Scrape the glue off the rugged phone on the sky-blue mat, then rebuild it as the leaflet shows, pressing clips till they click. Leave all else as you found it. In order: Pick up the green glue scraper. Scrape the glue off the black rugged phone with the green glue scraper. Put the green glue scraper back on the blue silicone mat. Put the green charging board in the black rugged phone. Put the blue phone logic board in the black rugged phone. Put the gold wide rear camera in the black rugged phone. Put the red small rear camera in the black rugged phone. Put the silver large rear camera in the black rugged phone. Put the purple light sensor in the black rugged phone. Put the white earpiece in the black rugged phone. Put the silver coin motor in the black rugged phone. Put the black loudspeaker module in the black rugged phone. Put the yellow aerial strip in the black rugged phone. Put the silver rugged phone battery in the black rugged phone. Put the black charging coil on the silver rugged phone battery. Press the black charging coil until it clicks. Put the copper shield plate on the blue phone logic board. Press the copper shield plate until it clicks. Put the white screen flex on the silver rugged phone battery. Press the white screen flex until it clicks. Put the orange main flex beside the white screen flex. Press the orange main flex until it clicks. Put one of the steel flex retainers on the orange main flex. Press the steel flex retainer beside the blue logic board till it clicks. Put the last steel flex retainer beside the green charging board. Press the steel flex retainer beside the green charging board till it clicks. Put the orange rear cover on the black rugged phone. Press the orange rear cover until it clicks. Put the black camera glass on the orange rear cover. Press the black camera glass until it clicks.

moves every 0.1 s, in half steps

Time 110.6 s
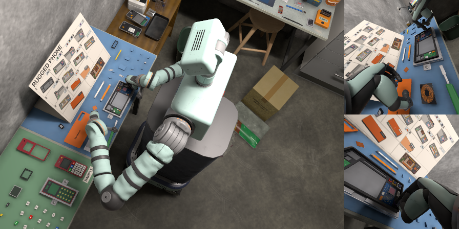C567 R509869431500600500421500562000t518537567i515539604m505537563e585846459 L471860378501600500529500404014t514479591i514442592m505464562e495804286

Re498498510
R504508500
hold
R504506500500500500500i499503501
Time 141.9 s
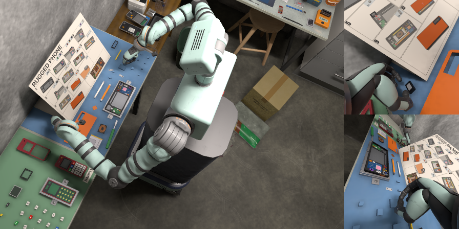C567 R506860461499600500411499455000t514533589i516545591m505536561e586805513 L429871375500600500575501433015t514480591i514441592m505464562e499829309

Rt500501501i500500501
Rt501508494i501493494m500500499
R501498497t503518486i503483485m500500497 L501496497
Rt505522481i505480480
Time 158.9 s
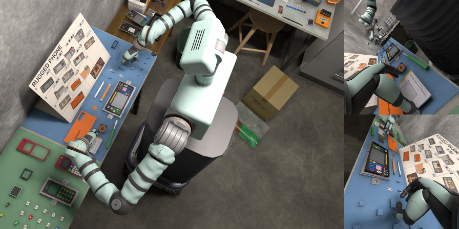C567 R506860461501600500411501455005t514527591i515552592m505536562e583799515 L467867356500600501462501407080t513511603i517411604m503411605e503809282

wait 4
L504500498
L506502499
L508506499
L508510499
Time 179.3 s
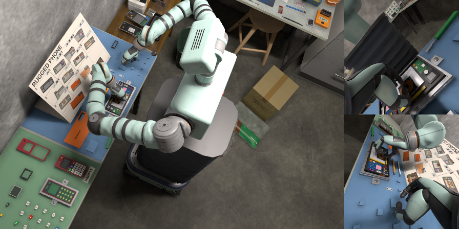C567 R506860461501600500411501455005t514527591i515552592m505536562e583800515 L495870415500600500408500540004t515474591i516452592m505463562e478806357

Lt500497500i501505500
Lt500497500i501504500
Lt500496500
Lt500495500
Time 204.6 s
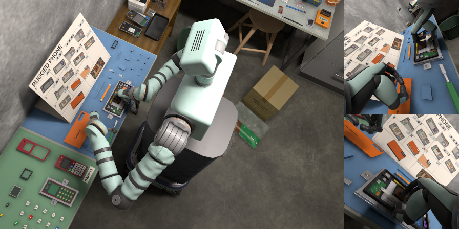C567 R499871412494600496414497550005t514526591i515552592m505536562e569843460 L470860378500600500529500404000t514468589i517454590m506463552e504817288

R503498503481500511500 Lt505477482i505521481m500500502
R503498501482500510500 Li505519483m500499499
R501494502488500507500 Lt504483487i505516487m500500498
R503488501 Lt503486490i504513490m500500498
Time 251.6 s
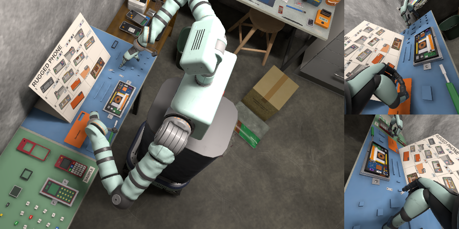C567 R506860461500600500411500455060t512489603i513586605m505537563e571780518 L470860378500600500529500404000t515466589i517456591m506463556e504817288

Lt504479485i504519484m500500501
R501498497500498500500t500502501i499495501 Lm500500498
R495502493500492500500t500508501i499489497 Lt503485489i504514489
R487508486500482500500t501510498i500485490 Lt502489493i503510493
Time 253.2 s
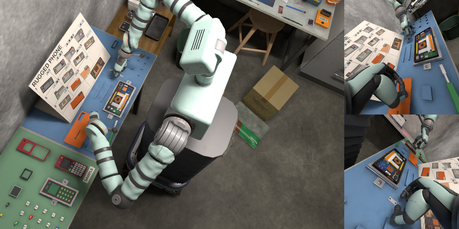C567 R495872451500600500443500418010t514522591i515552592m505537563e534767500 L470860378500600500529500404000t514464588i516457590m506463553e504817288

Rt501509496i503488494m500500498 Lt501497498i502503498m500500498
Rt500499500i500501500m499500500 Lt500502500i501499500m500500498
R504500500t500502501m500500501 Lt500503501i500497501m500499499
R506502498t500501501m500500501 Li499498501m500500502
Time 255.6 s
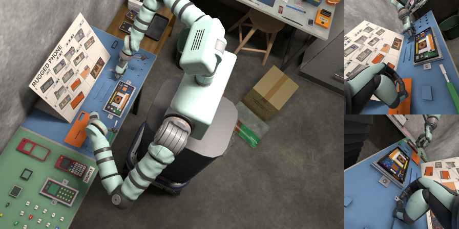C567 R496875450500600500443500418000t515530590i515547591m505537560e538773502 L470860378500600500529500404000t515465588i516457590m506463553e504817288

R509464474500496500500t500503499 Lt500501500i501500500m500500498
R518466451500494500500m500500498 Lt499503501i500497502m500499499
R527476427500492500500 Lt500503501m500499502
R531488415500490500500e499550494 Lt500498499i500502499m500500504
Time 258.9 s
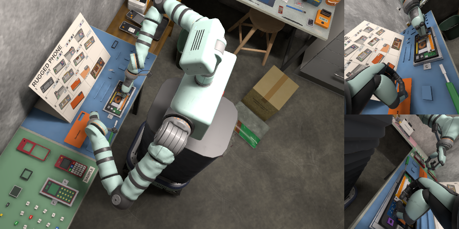C567 R504871422499600500451500413000t515529591i515548592m505537557e540790501 L470860378500600500529500404000t514465588i516457589m505463553e504817288

Ri499504500m500500502 Lt502494496i502506496m500500498
Rm500500503 Lt501498499i501502499m500500498
Rm500500504 Lt500503501i500497502m500499498
Rm500500502 Lt500503501m500499501
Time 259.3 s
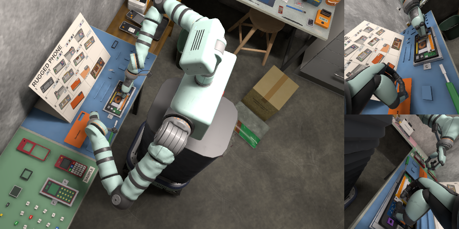C567 R504871422499600500451500413005t514527591i515552592m505536560e540790501 L470860378500600500529500404000t514466588i516456590m505462551e504817288

Rm500500502 Li500498501m500500503
Lt502491495i502509494m500501505
R503494501 Lt504481487i505518485
R503488501 Lt505477480i506521479m500500501
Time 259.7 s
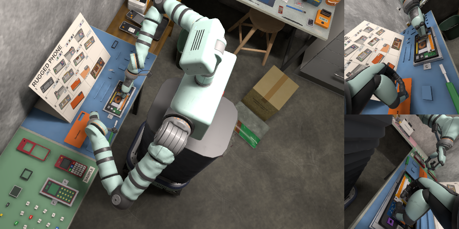C567 R504871422499600500451500413005t514527591i515552592m505536562e540790501 L470860378500600500529500404000t515466588i516457590m506463555e504817288

R502486499500494500500 Lt505480484i506518484m500500498
R502486499499490498500 Lt504483487i505515487
R502492499499488498500 Lt503487491i504512491m500500498
R502500499499486498500 Lt502492494i503508494m500500498
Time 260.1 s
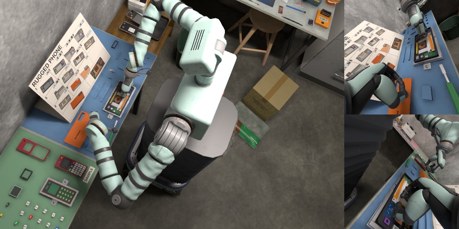C567 R504869422500600500457500410005t514527591i515552592m505536562e537784500 L470860378500600500529500404000t515465588i516457590m506463553e504817288

R502502499500490500500 Lt501496497i502504497m500500498
Lt500501500i501499500m500499498
R503496501 Lt500503501i500497502
R503496501 Lm500500502
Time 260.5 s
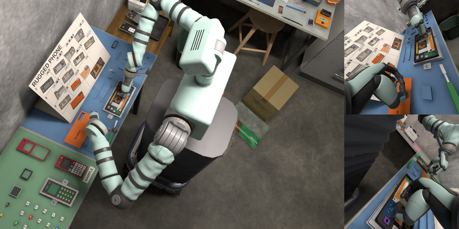C567 R504870422500600500461500408005t514527591i515552592m505536562e535782498 L470860378500600500529500404000t515466588i518456590m506462551e504817288

Rt500502500i500497500 Lt500497498i500503498m500501504
Rt500505500i501495500 Lt502485490i503514489m500501504
Ri501495500 Lt505477482i505521480m500500502
Rt500504500i501495500 Lm500499499
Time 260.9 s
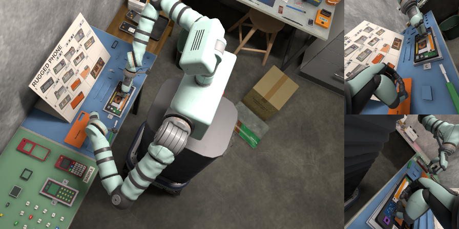C567 R504870422500600500461500408000t514530591i516548592m505536562e535782498 L470860378500600500529500404000t514465587i516457589m506463555e504817288

Rt500503500i500495500 Lt505482486i505516486m500500498
Rt500503500i500495500 Lt503486489i504513489m500500498
Rt500503500i500497499 Lt502490493i503510493m500500498
R502500499t500504500 Lt502494496i502506496m500500498
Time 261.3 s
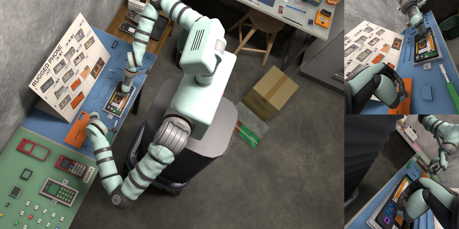C567 R504870422500600500461500408000t514533591i516543592m505536562e535782498 L470860378500600500529500404000t514465588i516457589m506463553e504817288

Rt501506496i502493495m500500499 Lt501499499i501502499m500499498
R503502501t501504497i501495497m500500497 Lt501503501i501497502m500499498
R503502501t501501498i501497498 Lm500499501
R503504501m500500497 Li500498501m500501503
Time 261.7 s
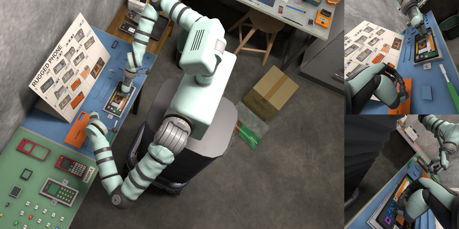C567 R504871422500600500461500408000t515534590i516542591m505537560e535783498 L470860378500600500529500404000t515467588i517455591m506462551e504817288

R501508502t500501499m500500497 Lt501492495i501509494m500501505
R501510502i500498499 Lt503481487i504518485
R503512501t501505498i501495498m500500499 Lt505477480i506521479m500500501
R503516501502500499500t503517490i503485490 Lt504480484i505518484m500500498
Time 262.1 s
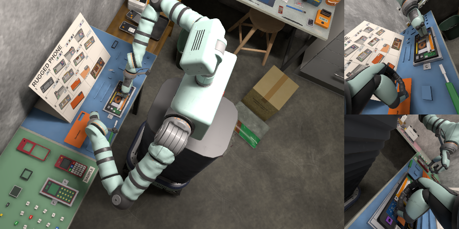C567 R504872422500600500461500408000t515533589i517542590m505537557e535784498 L471860378500600500529500404000t515465588i516457589m506463555e504817288

R503518501t505525482i505479481m500500499 Lt503483488i504515488
R503518501t505526479i504478479m500500498 Lt503487491i504512491m500500498
Ri505478479 Lt502492494i503508494m500500498
R499510503t506526480m500500498 Lt501496497i502504497m500500498
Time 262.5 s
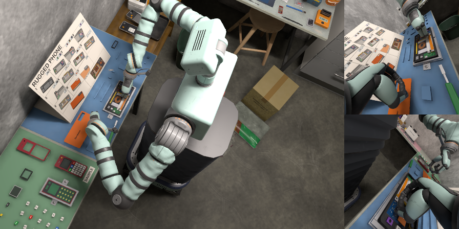C567 R504872422500600500461500408000t514534589i517541590m506537555e534784497 L471860378500600500529500404000t515465588i516457590m506463552e504817288

R499502503m500501498 Lt500501500i501500500m500499498
R499492503t506526479 Lt499503501i500497502m500499499
R501486502t506526478i506478477 Lm500500502
R503486501t504518488i504485487 Lt500498499i500502499m500501504
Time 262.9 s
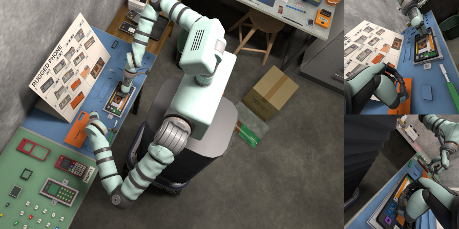C567 R504871422501600500461501408000t514535590i516541591m506538554e534783498 L470860378500600500529500404000t514467588i517455591m506462551e504817288

Rt504516490i503487489m500500501 Lt503486491i503513490m500501505
Rt504516489i503486489 Lt505477482i505521480m500500502
Rt504517488i504485488m500500502 Lt505478482m500499499
Rt504520485i504483485 Lt504482486i505516486m500500498
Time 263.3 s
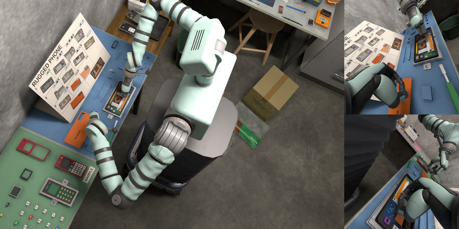C567 R504870422500600501461501408000t514535590i516541591m506537555e534782498 L470860378500600500529500404000t514465588i516457589m506462554e504817288

Rt505521484i505483484 Lt503486489i504513489m500500498
Rt504517487i504485487m500500498 Lt502490493i503510493m500500498
Rt503514490i503488490 Lt502494496i502506496m500500498
Rt503511492i503491492m500500498 Lt501499499i502502499m500500498
Rt502507494i502494494m500500498 Lt500503501i500497502m500499498
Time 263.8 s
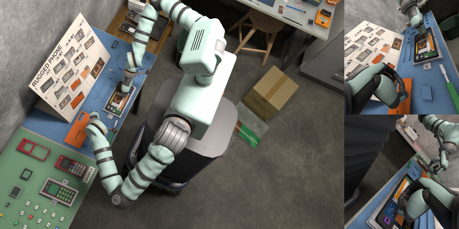C567 R504870422500600501461501408000t514535590i516542591m506537553e534782498 L470860378500600500529500404000t514465588i517457590m506463551e504817288

Rt502505495i502496496m500500498 Lt500503501m500499501
R503496501t502502497i502498498 Li500498501m500500503
R503492501t500498499i500503500m500500501 Lt502491494i502510493m500501505
R503488501500502500500t499488502i497513502m500499505 Lt504480485i504519483
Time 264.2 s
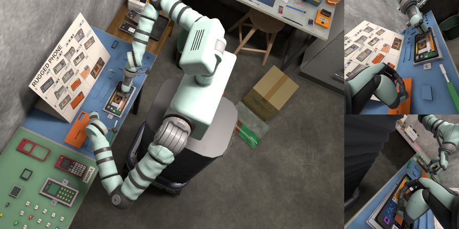C567 R504869423500600501461501408000t514533589i518544590m506537553e534782498 L470860378500600500529500404000t515466587i516457589m506463555e504817288

R498490505500506500500t499482501i497519502m500499509 Lt505477480i506520479m500500501
R493496514500514500500t499485501i497516501m500500507 Lt504480484i505517484m500500498
R484498533500530500500t500492500m500500505 Lt503484488i504514488
R473498553498548501500t500498500i498503500m500500503 Lt503488492i504511492m500500498
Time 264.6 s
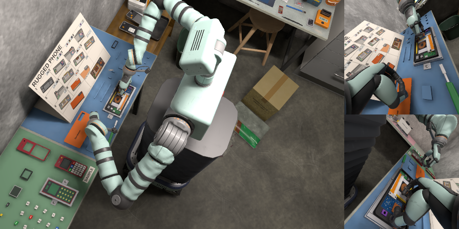C567 R501868428501600500445501416020t513517590i515562592m506536561e539784502 L470860378500600500529500404000t514465588i516457589m506463553e504817288

R461498571499560503500i499500500 Lt502492495i503508495m500500498
R453498583501566502500t500501500 Lt501497498i502504498m500500498
R450498587501570502500i500499500 Lt500501500i501499500m500500498
R450498587501570502500i500499500 Lt500503501i500497502m500499499
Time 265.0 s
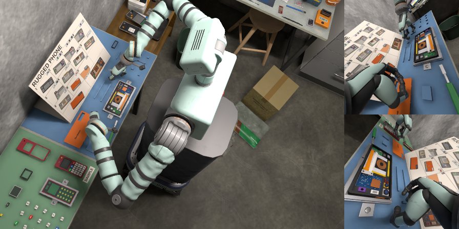C567 R491869445501600500412500453019t513518590i514561592m506536562e552793508 L470860378500600500529500404000t515466588i518456590m506463551e504817288

R455504578501566502500i500499500 Li499497501m500500502
R461512567501560502500t501501500i500499500 Lt500497498i500503498m500500504
R473514549501544502500t501501500i500499500e506524493 Lt503485490i503514489m500501504
R484510529501528502500 Lt505477481i505521480
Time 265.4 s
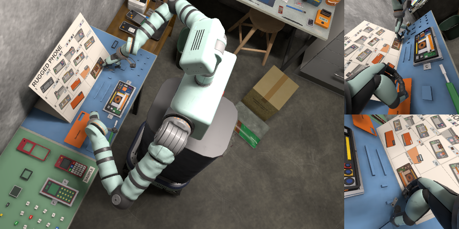C567 R484871459500600500401500489017t514519590i514560592m506536562e557798509 L470860378500600500529500404000t514465587i516457589m506463555e504817288

R494506511500514500500t500501500 Lt505479483i505519482m500499499
R499500503 Lt504482487i505516487m500500498
Lt503486490i504513490m500500498
Lt502490493i503510493m500500498
R502498499 Lt502494496i502506496m500500498
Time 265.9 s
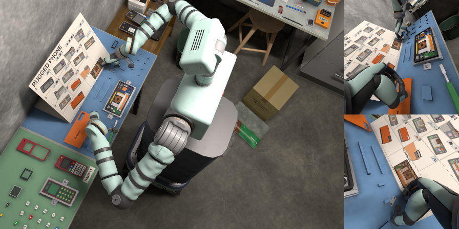C567 R483872459500600499400500493016t514519590i514560592m506536562e557799508 L470860378500600500529500404000t514465588i516457590m506463552e504817288

R503500497 Lt501499499i501502499m500500498
R502502495503500501500 Lt501503501i501497502m500499498
R501506493 Lm500499501
R502510490 Li500498501m500500503
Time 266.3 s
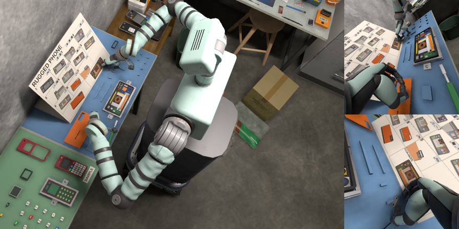C567 R483873458500600501400500493016t514519590i514560592m506536562e556801507 L470860378500600500529500404000t515467589i517454591m506462551e504817288

R502510495 Lt501491494i502510493m500501505
R502510499 Lt503480486i504519484
R502508499 Lt505477481i506521480m500500501
R502504499 Lt504480484i505518484m500500498
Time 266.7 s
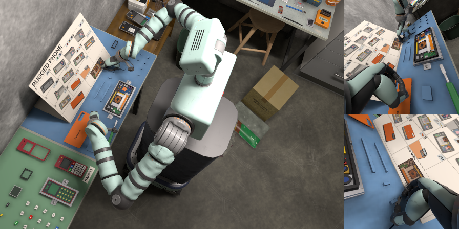C567 R483876458500600501400500493016t514519590i514560592m506536562e556803506 L470860378500600500529500404000t515465588i516457590m506463555e504817288

R502500499 Lt503484488i504515488
Lt503488491i504511491m500500498
Lt502492494i503508494m500500498
Lt501497497i502504497m500500498
Rt500502500i500497500 Lt500501500i501499500m500500498
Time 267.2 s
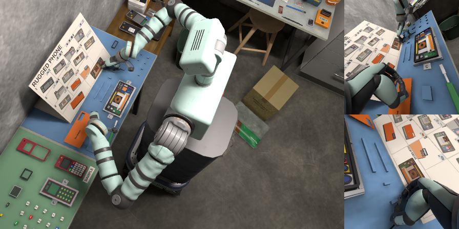C567 R483876458500600501400500493016t514519590i514560592m506536562e556803506 L470860378500600500529500404000t515465588i518457589m506463552e504817288

Rt500504500i500495500 Lt499503501i500497502m499499499
Rt500504500i500495500 Lt499503501m499500502
Rt500503500i500495500 Lt500497498i500503498m500500504
Ri501495500 Lt503485490i503514489m500501504
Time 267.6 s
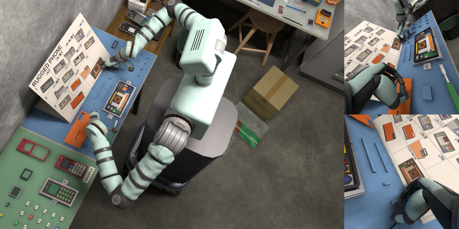C567 R483876458500600501400500493011t514522591i514555592m506536562e556803506 L470860378500600500529500404000t515466587i517457590m505463554e504817288

Rt500499499i500498499 Lt505477482i505521480m500500502
Rt500500499m500500498 Li505519482m500499499
R503492501t500503499i500497499m500500497 Lt504482487i505516487m500500498
R503482497 Lt503486490i504513490m500500498
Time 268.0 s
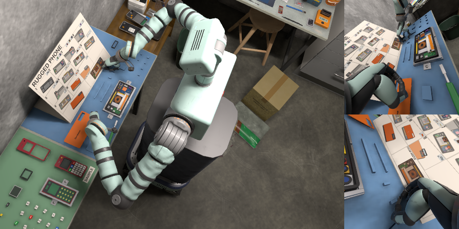C567 R483876458500600501400500493011t514522590i515554592m506536561e556803506 L470860378500600500529500404000t514465588i516457589m505462554e504817288

R504470485500502500500m500500497 Lt502490493i503509493m500500498
R509462470500506500500i501496498 Lt502494496i502506496m500500498
R515468448499510498500t500502500i500497499 Lt501499499i501501499m500499498
R520480426499514498500i500498501m500500504 Lt500503501i500497502m500499498
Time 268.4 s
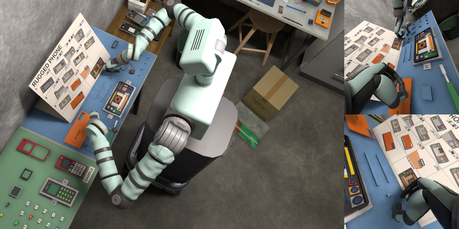C567 R485869449501600500400501499006t514525590i515550591m506536558e555803505 L470860378500600500529500404000t514465588i516456590m505462551e504817288

R523490412501520497500t500504501i500496501e466542452 Lt500503501m500500501
R523496403500524496500i500496500e459550435 Li500498501m500501504
R523498403500526496500t501504500i501495500e463556424 Lt502490494i503510493m500501505
R516498441501518497500t501504500i501495500e480536448 Lt504480486i505519484
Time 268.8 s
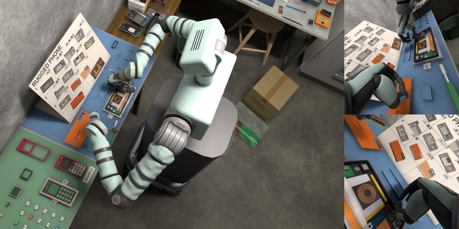C567 R489868431503600500401503515000t514528591i516546592m506536562e547814492 L470860378500600500529500404000t514466588i516456590m505463554e504817288

R507498482t500504500 Lt505477481i506520480m500500501
Rt500504500 Lt504481485i505517485m500500498
Rt500501500i499503500 Lt503485489i504514489
R503496501t500495500i499510500 Lt502489492i503511492m500500498
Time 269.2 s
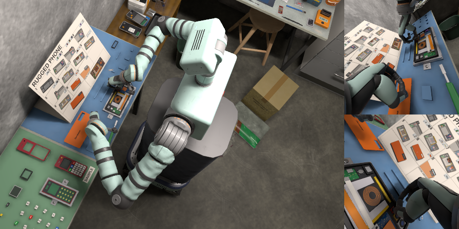C567 R490869428504600500402504517000t515532591i516545592m506536562e546815490 L470860378500600500529500404000t514464588i516457590m505463553e504817288

Rt500489500i498515500 Lt502493495i503507495m500500498
Rt499488500i498513500 L502496499t501498498i502503498m500500498
Lt500502500i501498501m500499498
Lt500503501i501497502m500499500
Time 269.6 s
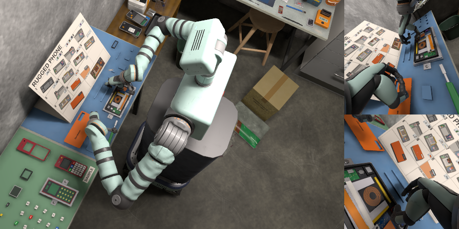C567 R490868428504600500402504517016t514520591i514559592m506536562e546815490 L470860378500600500529500404000t515466588i517456590m505462551e504817288

Lm500500502
Lt501494497i501506496m500501504
Lt503483489i503517487m500501504
Lt505476480i504521478m500500502
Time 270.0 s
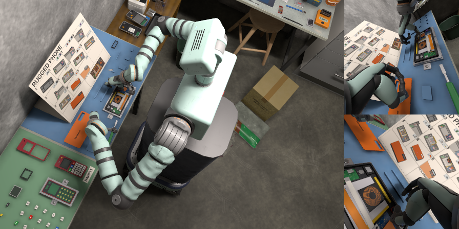C567 R490868428504600500402504517016t514519591i514560592m506536562e546815490 L470860378500600500529500404000t514465588i518458589m505463555e504817288

Lt505479483i503518484m500499498
Lt505483487i504515487m500500498
R500498509500498500500 Lt504487490i504512490m500500498
R497498519500496500500 Lt503491493i503508493m500500498
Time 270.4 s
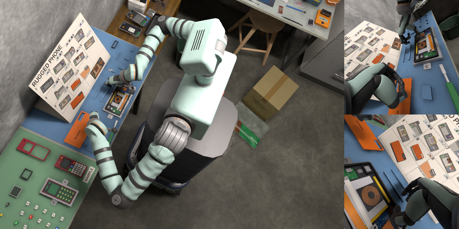C567 R489869429504600500401504516016t514519591i514560592m506536562e546815490 L470860378500600500529500404000t513464588i516457589m506463553e504817288

R494496537499490503500 Lt502495497i502504497
R490496557499484503500 Lt502500499i501500500m500499498
R485498576499478503500 Lt501504501i500497502
R482498589500472504500 Lm500500501
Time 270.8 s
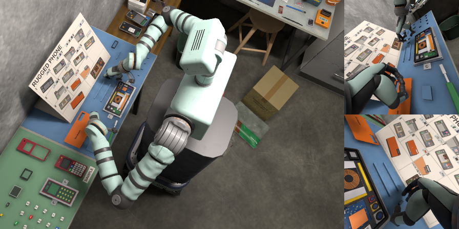C567 R486869443502600500400502503017t514519591i514560592m506536562e551808500 L470860378500600500529500404000t514467588i517455591m506462551e504817288

R481502587500474504500e526446550 Lt500501500i499499500m500501504
R484510579499478503500 Lt502488493i502511492m500501505
R488512558499484503500 Lt505478484i505520482m500500503
R494510535499490503500 Lt505477482i506520481m500499500
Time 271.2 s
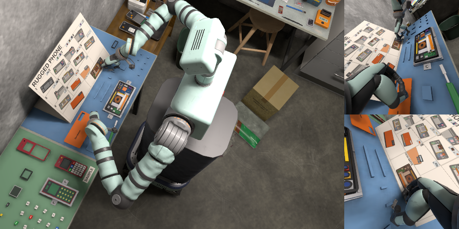C567 R483871458500600500401500487017t514519591i514560592m506536562e556799508 L470860378500600500529500404000t514465587i516457589m506463555e504817288

R499506518 Lt504481485i505517485m500500498
R501500506500498500500 Lt503485489i504514489m500500498
Lt503489492i504511492m500500498
R502498499 Lt502493495i503507495m500500498
Lt501498498i502503498m500500498
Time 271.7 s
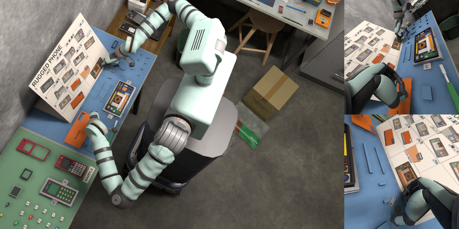C567 R482872459500600500401500486017t514519591i514560592m506536562e557798508 L470860378500600500529500404000t514465588i516457590m506462552e504817288

Lt500502500i501498501m500499498
Lt500503501i501497502m500499500
R503500497 Lt500503501m500500502
R504504494 Lt501494497i501506496m500501504
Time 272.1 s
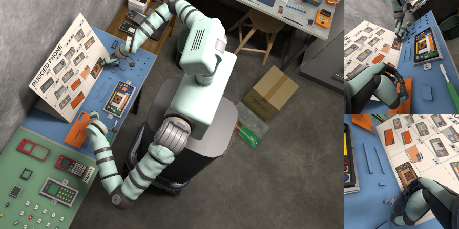C567 R483872459500600500401500486017t514519591i514560592m506536562e557799508 L470860378500600500529500404000t514467588i517454591m506462552e504817288

R503508492500502500500 Lt503483489i503517487m500501504
R503510492 Lt506476480i504522478m500500502
R502510495 Lt505479483i503518484m500499498
R502510499 Lt505482487i504515487m500500498
